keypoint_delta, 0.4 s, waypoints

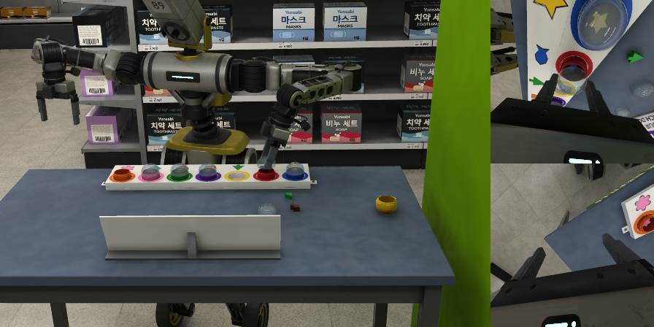R -595 606 1875, 0 100 0, 94 0 -35, 110. L 45 706 1731, -34 94 -5, 14 0 -99, 53. Base. Camera 779, -1 38 92, 100 2 0

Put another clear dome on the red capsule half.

R500500500500500500500500501 L500512500499500505501500496
